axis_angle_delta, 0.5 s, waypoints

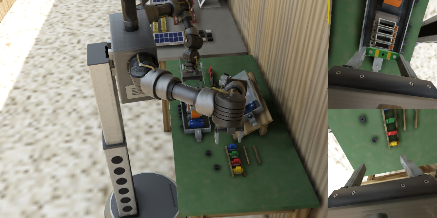R 397 -350 227, 0 0 -100, 99 -12 0, 89. L 362 191 102, -4 -34 -94, -99 12 0, 77. Base. Camera -2 -1370 1329, 9 76 -65, 98 -17 -5

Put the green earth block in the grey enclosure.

right position: 0.1 0.0 0.0; rotation: -0.65 -0.76 0.02 0.8
left position: 0.2 0.2 -4.8; rotation: -0.14 0.59 0.79 0.3; gripper: 6.8
base: 0.0 0.0 0.0
